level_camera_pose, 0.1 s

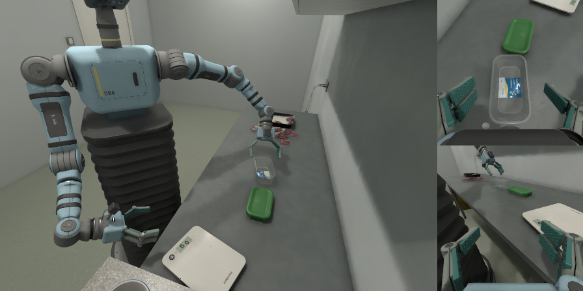R -218 585 470, 83 34 44, 47 0 -88, 108. L 234 559 825, -5 77 -64, -100 0 7, 120. Camera 656, 1 51 86, 100 -2 0
R445646368583534544547500412108 L559640456495577436400500507120

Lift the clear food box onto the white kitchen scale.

R446646368 L558640456
